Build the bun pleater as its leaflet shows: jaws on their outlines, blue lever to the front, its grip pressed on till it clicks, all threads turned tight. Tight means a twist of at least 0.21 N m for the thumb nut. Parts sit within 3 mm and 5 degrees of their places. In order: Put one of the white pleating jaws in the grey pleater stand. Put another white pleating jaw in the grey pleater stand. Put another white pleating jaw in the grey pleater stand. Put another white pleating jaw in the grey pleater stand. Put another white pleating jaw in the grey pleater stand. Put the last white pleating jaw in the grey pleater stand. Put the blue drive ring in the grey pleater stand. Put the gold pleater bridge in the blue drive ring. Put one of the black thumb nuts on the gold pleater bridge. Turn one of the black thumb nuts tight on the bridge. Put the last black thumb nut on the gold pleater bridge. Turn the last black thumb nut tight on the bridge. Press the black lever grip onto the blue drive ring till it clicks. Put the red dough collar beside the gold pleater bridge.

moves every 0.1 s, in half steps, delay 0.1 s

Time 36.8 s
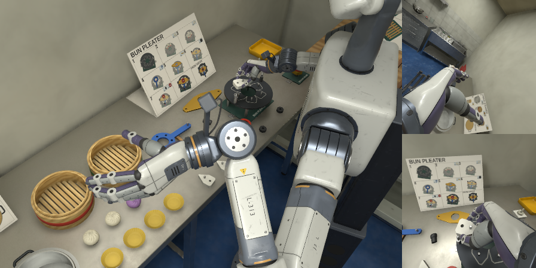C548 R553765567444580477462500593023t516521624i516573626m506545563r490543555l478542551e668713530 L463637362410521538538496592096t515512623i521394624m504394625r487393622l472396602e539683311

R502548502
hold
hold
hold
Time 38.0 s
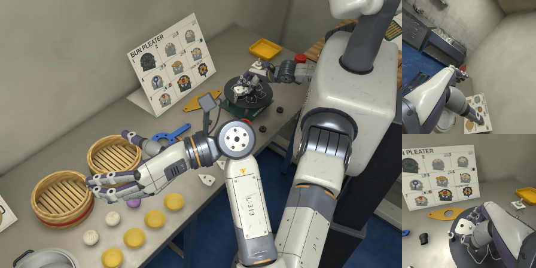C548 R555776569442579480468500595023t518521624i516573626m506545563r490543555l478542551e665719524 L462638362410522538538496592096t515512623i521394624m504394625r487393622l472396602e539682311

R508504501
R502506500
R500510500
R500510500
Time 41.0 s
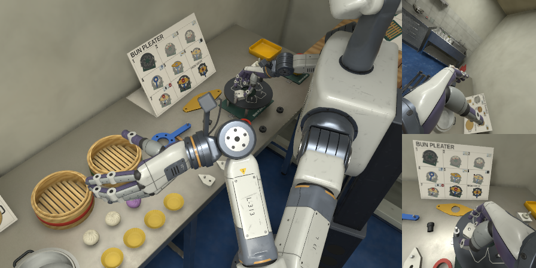C548 R552772564458587473447500585036t515511625i515582626m506543574r490540566l478539559e664709539 L463638362410522538538496592096t515512623i521394624m504394625r487393622l472396602e539682311

R467502460510462488500
R469506460510464490500
R471508460510464490500
R470510462510464490500
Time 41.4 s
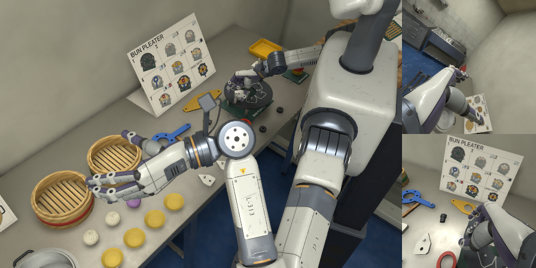C548 R546772555473592471427500568037t515511625i515582626m506543574r490540566l478539559e657703551 L462638362410522538538496592096t515512623i521394624m504394625r487393622l472396602e539682311

R470510462512462492500
R471510460514464492500
R471510460513464494500
R471510458513464494500
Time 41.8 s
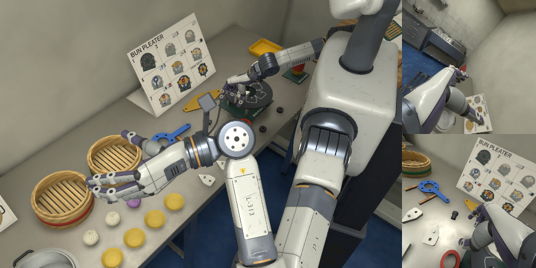C548 R541775548486595473412500547037t515511625i515582626m506543574r490540566l478539559e647701559 L462638362410522538538496592096t515512623i521394624m504394625r487393622l472396602e539682311

R471512458513464494500
R471512458515464497500
R471512460514464499500
R472510461514464499500
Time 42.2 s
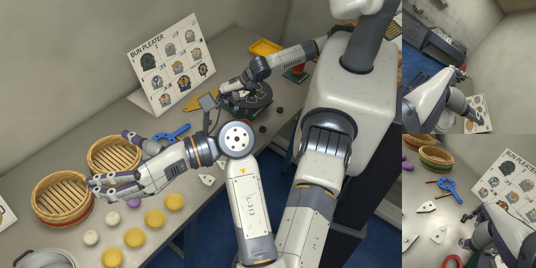C548 R535777539496598481403500523037t515511625i515582626m506543574r490540566l478539559e638705561 L462638362410522538538496592096t515512623i521394624m504394625r487393622l472396602e539682311

R473510459514464499500
R473512459514464499500
R471512456516464501500
R473512459516464503500
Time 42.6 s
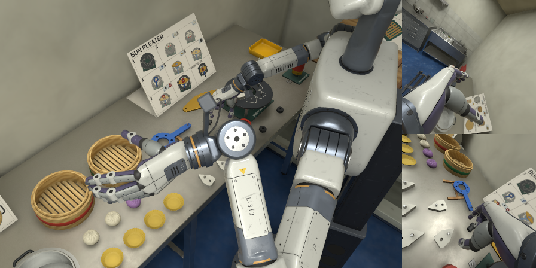C548 R530780531501600491400500497037t515511625i515582626m506543574r490540566l478539559e630709560 L462638362410522538538496592096t515512623i521394624m504394625r487393622l472396602e539682311

R473512459514464502500
R473512459514464502500
R475512459513464504500
R475514459515464507500
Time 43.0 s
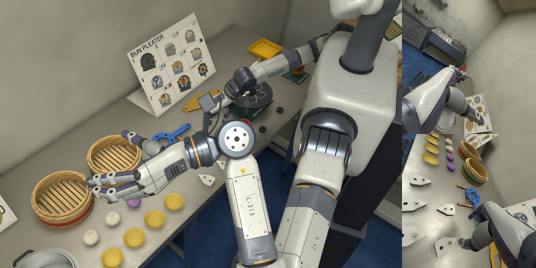C548 R524782523500600502404500472037t515511625i515582626m506543574r490540566l478539559e622714559 L462638362410522538538496592096t515512623i521394624m504394625r487393622l472396602e539682311

R474516461515464507500
R475516459513464508500
R476518461511464508500
R478520464511464508500
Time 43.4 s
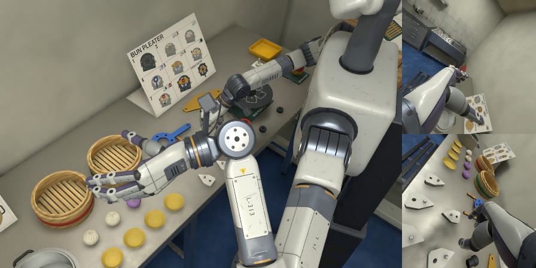C548 R519785515493599511415500448037t515511625i515582626m506543574r490540566l478539559e614717557 L462638362410522538538496592096t515512623i521394624m504394625r487393622l472396602e539682311

R480526466510464510500
R485532473510466510500
R489530482509474508500
R495516493
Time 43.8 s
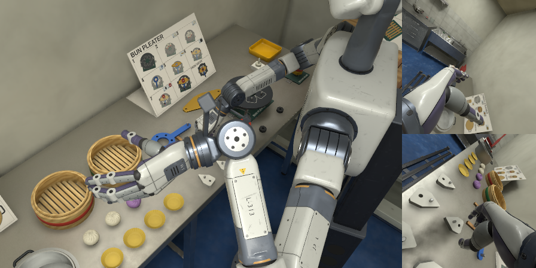C548 R514791508483597516430500428037t515511625i515582626m506543574r490540566l478539559e607719555 L462638362410522538538496592096t515512623i521394624m504394625r487393622l472396602e539682311

hold
hold
hold
hold
R500518500
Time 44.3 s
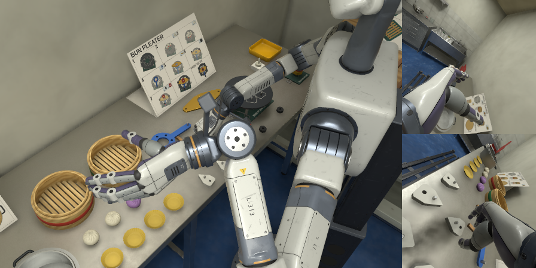C548 R514793507481597517434500425037t515511625i515582626m506543574r490540566l478539559e606719555 L463638362410522538538496592096t515512623i521394624m504394625r487393622l472396602e539682311

R500536498
R500538498498498502500
R500528500
R498514500500500500500
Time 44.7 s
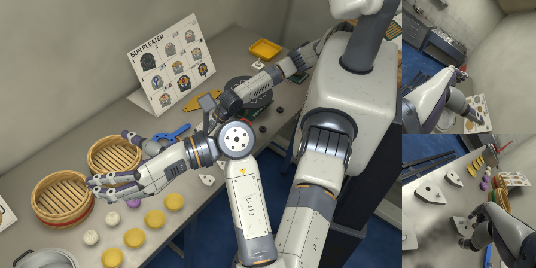C548 R514799507480597516435499424037t515511625i515582626m506543574r490540566l478539559e605721553 L462638362410522538538496592096t515512623i521394624m504394625r487393622l472396602e539682311

R500506498
hold
Rt500505500i500496500
hold
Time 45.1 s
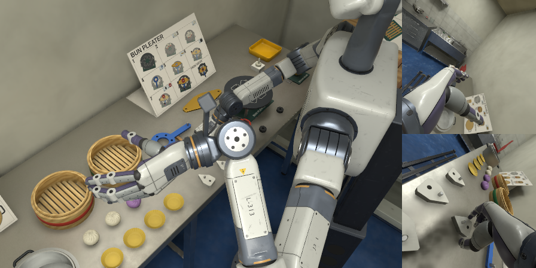C548 R514800507480597517435500424037t515511625i515582626m506543574r490540566l478539559e605722553 L462638362410522538538496592096t515512623i521394624m504394625r487393622l472396602e539682311

hold
Rt500504500i500495500
Rt500504500i500494500
Ri500494500
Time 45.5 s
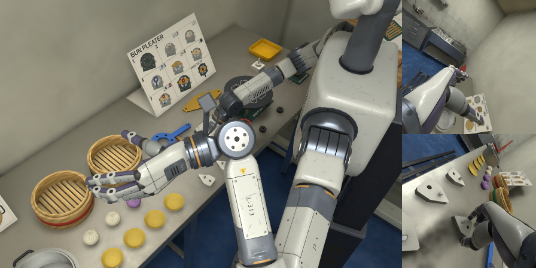C548 R514800507480597517435500424028t515517625i515577626m506543574r490540566l478539559e605722553 L462638362410522538538496592096t515512623i521394624m504394625r487393622l472396602e539682311

Rt500504500i500493500
Rt500505499i501493499
Rt501516497i502483496m500500497r500500498l501500498
Rt502527493i504474492r500500497
Rt502530492i503473491m500500497l501501497
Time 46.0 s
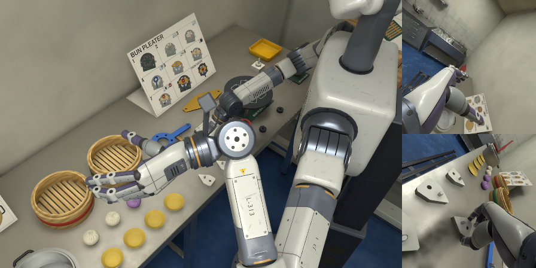C548 R514800507480597517435500424024t515518624i515572626m507543573r490540565l479539558e605722553 L462638362410522538538496592096t515512623i521394624m504394625r487393622l472396602e539682311

Rt502531491i503471490m500500497r500500497
Rm500500497r500500497l500500498
Rm500500497l500500498
Rt502530492m500500497r500500497l500500498
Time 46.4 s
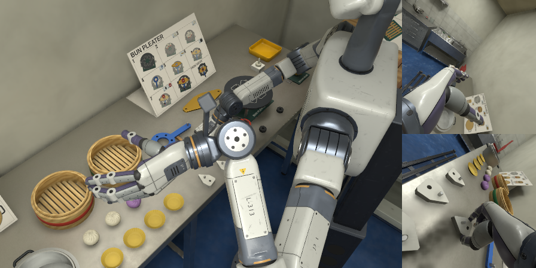C548 R514800507480597517435500424023t515519624i514572625m507543569r490540561l479540555e605722553 L462638362410522538538496592096t515512623i521394624m504394625r487393622l472396602e539682311

hold
R500492500m500500497r500501497l500501498
R500478500
R499458504t502530491m500500497r500501498l500501498
R503438507
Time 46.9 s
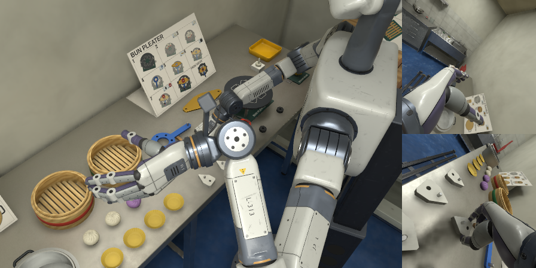C548 R514798507480597517435500424023t515519625i514572625m507543565r490541558l478541553e605721553 L462638362410522538538496592096t515512623i521394624m504394625r487393622l472396602e539682311

R509420516m500501498r500501499
R517408531
R525414551
R534426571m500501500r499501499l500500499
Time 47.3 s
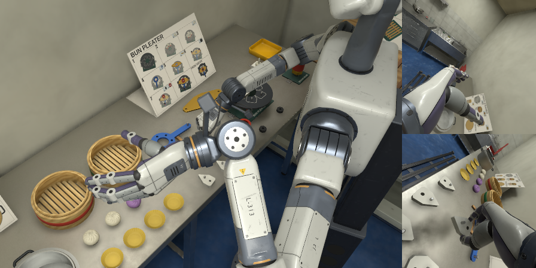C548 R515783510480597517435500424023t515519624i514572625m507544563r490542557l478542552e608714560 L462638362410522538538496592096t515512623i521394624m504394625r487393622l472396602e539682311

R542446583
R545462591
R548474596
R550478598
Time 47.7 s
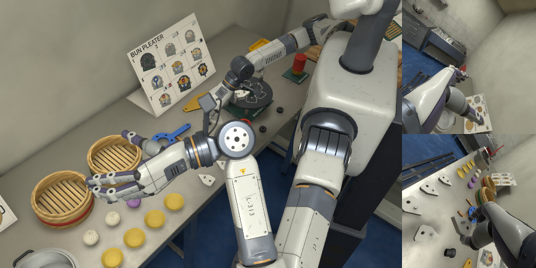C548 R523771527480597517435500424024t515519624i514572625m507545563r490542556l478542551e618698569 L462638362410522538538496592096t515512623i521394624m504394625r487393622l472396602e539683311

R550480598500502500500
R548482596
R549482600
R549480600
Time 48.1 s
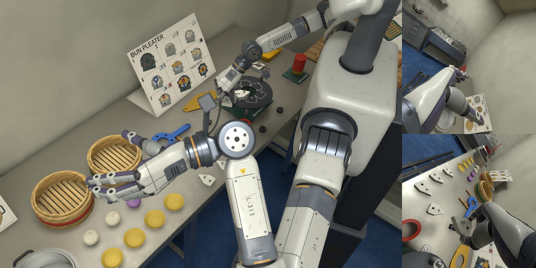C548 R533766547480597517434500425024t515519624i514572625m507545563r490542556l478542551e628683573 L462638362410521538538496592096t515512623i521394624m504394625r487393622l472396602e539683311

R550482598
R550486598
R548502596
R545526591
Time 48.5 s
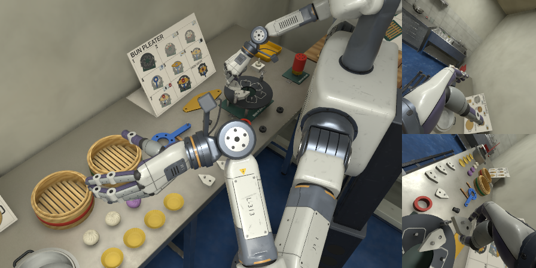C548 R543763567480597517434500425024t515519624i514572625m507545563r490542556l478542551e635672573 L462638362410522538538496592096t515512623i521394624m504394625r487393622l472396602e539683311

R536552571
R521570540
R509560518
R503532505t501529491r500501500
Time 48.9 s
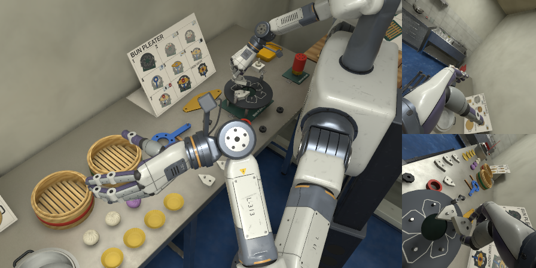C548 R550772582480597516434499425024t515519624i514572625m507545563r490542556l478542551e634676573 L463638362410522538538496592096t515512623i521394624m504394625r487393622l472396602e539682311

hold
hold
hold
hold
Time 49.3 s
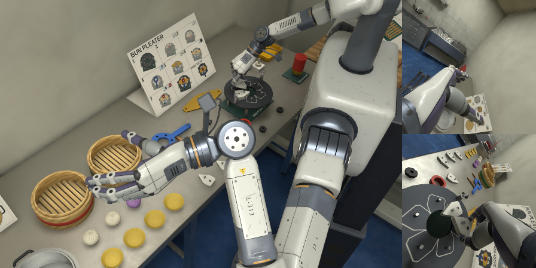C548 R551776583480597517434499425024t514519624i514572625m507545563r490543556l478542551e633679573 L462638362410522538538496592096t515512623i521394624m504394625r487393622l472396602e539682311

hold
hold
hold
hold
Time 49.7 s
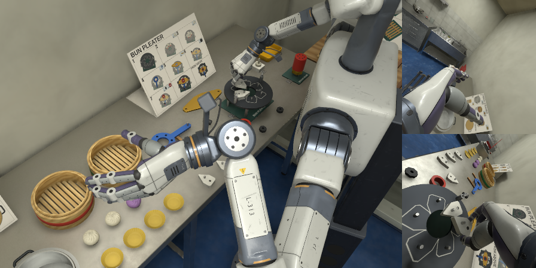C548 R551776583480597517434500425024t514519624i514572625m507545563r490543556l478542551e634679573 L462638362410522538538496592096t515512623i521394624m504394625r487393622l472396602e539682311

R498502498499500496500
R497504495
R496506497499500496500
R498506498498500498500
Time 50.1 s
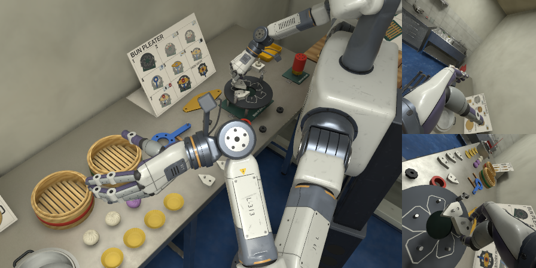C548 R550776582482597516434501425024t514519624i514572625m507545563r490543556l478542551e633679573 L462638362410522538538496592096t515512623i521394624m504394625r487393622l472396602e539682311

R500508500
R500508500
R500508500
R500508500
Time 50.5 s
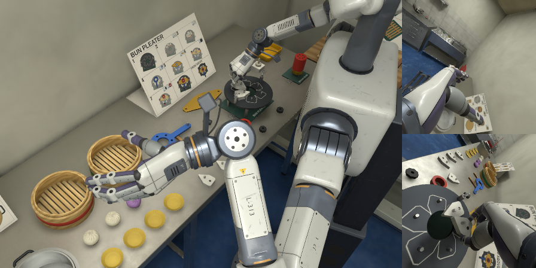C548 R550778582483597516434500425024t514519624i514572625m507545563r490543556l478542551e632681572 L462638362410522538538496592096t515512623i521394624m504394625r487393622l472396602e539682311

R500510500
R500512500
R500512500
R500512500
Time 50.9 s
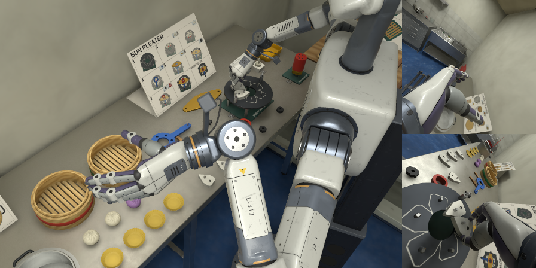C548 R550780582483597516434500425024t514519624i514572625m507545563r490543556l478542551e632682572 L462638362410522538538496592096t515512623i521394624m504394625r487393622l472396602e539682311

R500508500
hold
hold
Rt501523495i504478494
Rt500508499i501492499
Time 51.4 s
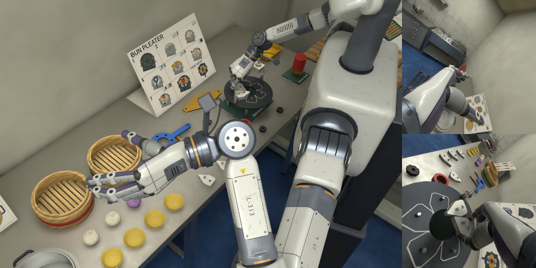C548 R550781582483597516434500425024t514519624i514572625m507545563r490543556l478542551e631684572 L462638362410522538538496592096t515512623i521394624m504394625r487393622l472396602e539682311

Rt500499500i500501500
Rt500497500i499503500
Rt500495500i500505500
Rt501495500i501507500m500499505r500498503l500499504
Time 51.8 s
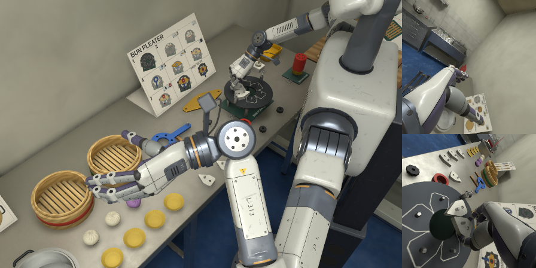C548 R550781582483597516434500425028t514516624i514574626m507545563r490543556l478542551e631684572 L462638362410522538538496592096t515512623i521394624m504394625r487393622l472396602e539682311

Rt501498500i501505500m500499506r500499503l500499503
Ri501502500m500500506r500498507l501498506
R500494500t500501500m500500506r500500504l501499503
R500466498498500498500t500501500m500499505r500500504
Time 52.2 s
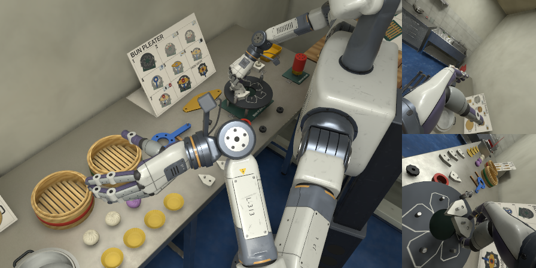C548 R550781582483597516434501425033t515514624i515580626m507544569r490541561l478540555e631684572 L462638362410522538538496592096t515512623i521394624m504394625r487393622l472396602e539682311

R499434496495498495500t500498500i500503500r500500502l500500502
R493412482491498492500m500500502r500500502
R487410461490496488500r500500502
R479432435488496486500r500500502l501500502
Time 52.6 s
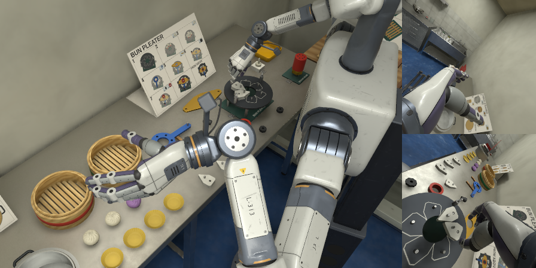C548 R550768579487598512435500424035t515512624i515582626m507543574r490541564l478539558e633677573 L463638362410522538538496592096t515512623i521394624m504394625r487393622l472396602e539682311

R473462414488498486500t500499500r500499501
R470492403488498488500r500499501
R469512401488496488500e473534501
R469526399488496488500
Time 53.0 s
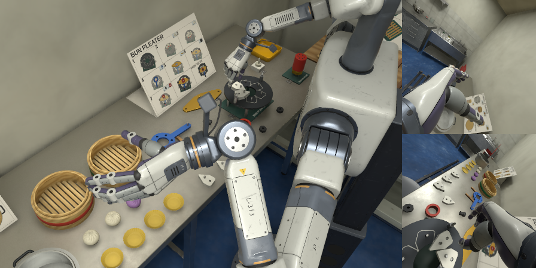C548 R545761561496600504437500423036t515512624i515582626m507544574r490541566l479539559e632675574 L462638362410522538538496592096t515512623i521394624m504394625r487393622l472396602e539682311

R469528399488496486500
R470530397488498486500
R469528399488498488500
R469528399488496488500
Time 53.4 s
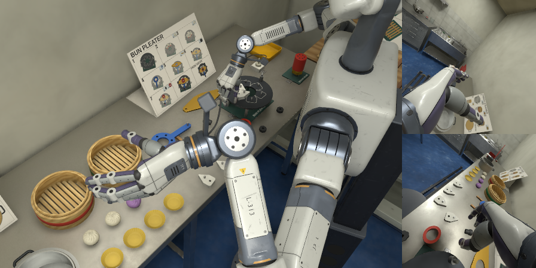C548 R539767540506600496438500421037t515511624i515582626m507544574r490540566l479539560e624686573 L462638362410522538538496592096t515512623i521394624m504394625r487393622l472396602e539682311

R469528399490496486500
R470528397490496486500e438554481
R469528399490498486500e437550479
R469530399488498486500e436552472
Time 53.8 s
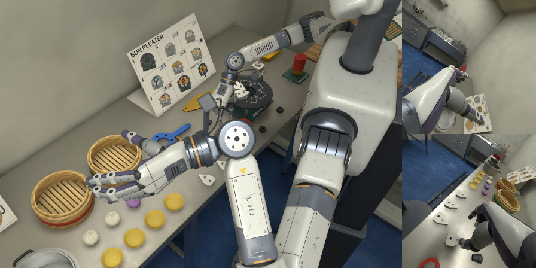C548 R533773519516598489441500420037t515511624i515582626m507544574r490540566l479539560e612698569 L462638362410522538538496592096t515512623i521394624m504394625r487393622l472396602e539682311

R469530399488498486500
R469528399490496488500
R469528399490496488500
R471530399490498486500
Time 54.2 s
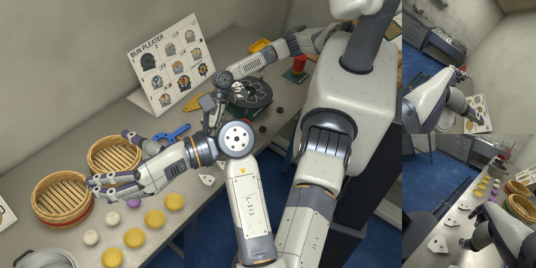C548 R528779498526595482442500418037t515511624i515582626m507544574r490540566l479539560e599709562 L462638362410522538538496592096t515512623i521394624m504394625r487393622l472396602e539682311

R469530399490498486500
R471534401490498486500
R472538406490498488500
R477546421492498488500e446534436
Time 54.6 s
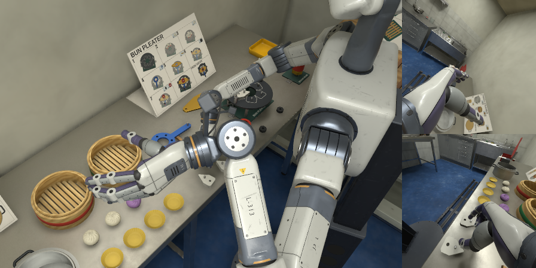C548 R522785477537590476444500417037t515511624i515582626m507544574r490540566l479539560e585719550 L462638362410522538538496592096t515512623i521394624m504394625r487393622l472396602e539682311

R484548442494498491500e459526446
R489532472
R496512489498500500500
R500500500
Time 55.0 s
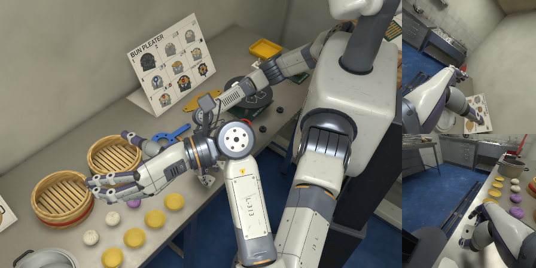C548 R519793467542587473445500416037t515511624i515582626m507544574r490540566l479539560e577725539 L462638361410522538538496592096t515512623i521394624m504394625r487393622l472396602e539682311

hold
hold
hold
R498518502
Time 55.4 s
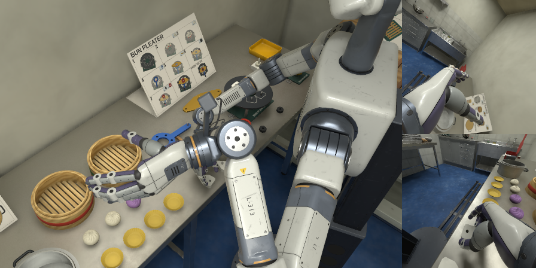C548 R519793467542587473445500417037t515511624i515582626m507544574r490540566l479539560e577725539 L463638362410522538538496592096t515512623i521394624m504394625r487393622l472396602e539682311

R498534502
R500536502
R500526502
R500514502
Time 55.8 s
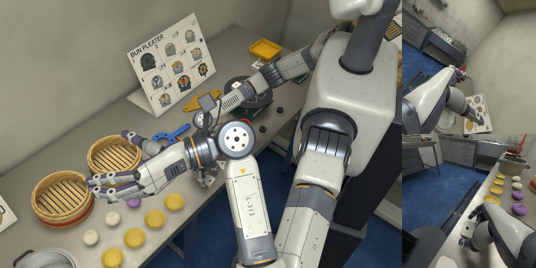C548 R519799467542587472445500417037t515511624i515582626m507544574r490540566l479539560e577727536 L462638362410522538538496592096t515512623i521394624m504394625r487393622l472396602e539682311

hold
hold
Rt500505500i500495500
R500500500
Rt500505500i500495500
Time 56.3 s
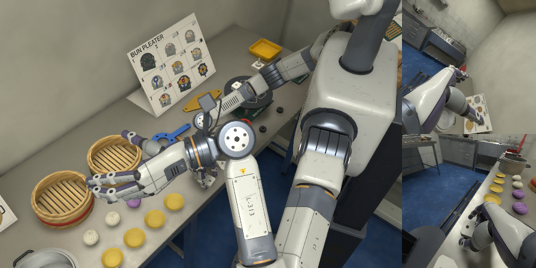C548 R519800467542587472445500417036t515512624i515582626m507544574r490540566l479539560e577727536 L462638362410522538538496592096t515512623i521394624m504394625r487393622l472396602e539682311

Rt500504500i500495500
Rt500504500i500494500
Ri500494500
Rt500499500i500499500
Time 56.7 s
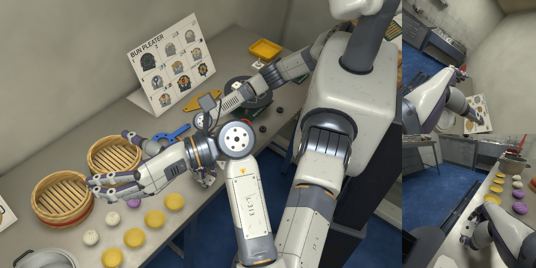C548 R519800467541587473445500417027t515518624i515575626m507544574r490540566l479539560e577727536 L462638362410522538538496592096t515512623i521394624m504394625r487393622l472396602e539682311

Rt500510499i501489498m500500499r500500499l500500499
Rt502521496i503479495m500500497r500500497l500500497
Rt503530492i504472491
Rm500500497r500500497
Rt502530491i503471490m500500497r500500497l501501498
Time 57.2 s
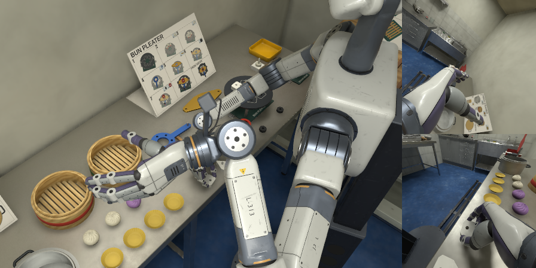C548 R519800467542587473445500417023t515519624i516572625m507544571r490540563l479539557e577727536 L462638362410522538538496592096t515512623i521394624m504394625r487393622l472396602e539682311

Rm500500497l501501498
Rm500500497r500500497l501501498
Rm500500497r500500497l500500498
hold
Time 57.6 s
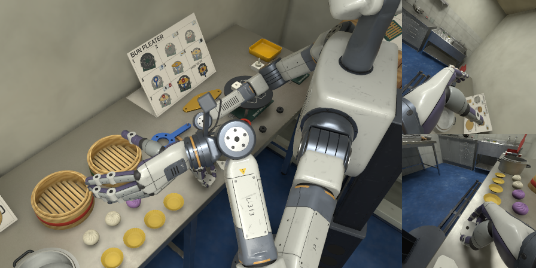C548 R519800467541587473445500417023t515520624i514572625m507544568r490540560l479540555e577727536 L462638362410522538538496592096t515512623i521394624m504394625r487393622l472396602e539682311

R500492500500498500500m500500497r500501497l500500498
R500478500
R503464515500490500500
R512452537500480500500m500501498r500501499l500501499
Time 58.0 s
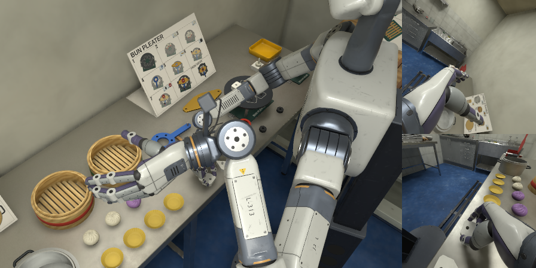C548 R519797467542587473446500416023t515520624i514572625m507544564r490541557l479540552e577727536 L462638362410522538538496592096t515512623i521394624m504394625r487393622l472396602e539682311

R521450563500470500500
R528456582500462498500
R533460591498460498500r499501499l500501499e495462538
R532464595498458498500
